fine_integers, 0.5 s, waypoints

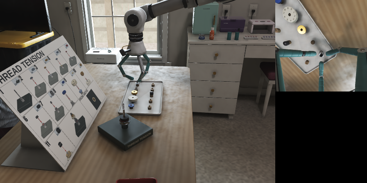R 644 -393 12, 0 0 -100, 58 -81 0, 34, tips 0 -23 167, 20 12 168, -20 12 167. Base. Camera 300 582 494, 30 -84 -45, -95 -32 -3
64422,-39269,1237,29865,9638,-61,3370,0,-2346,16736,2000,1183,16786,-1974,1192,16734,0,0,0

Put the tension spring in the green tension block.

64474,-39140,-531,29869,9631,-60,2123,0,-1824,16734,1568,936,16766,-1541,945,16729,-4,-18,1
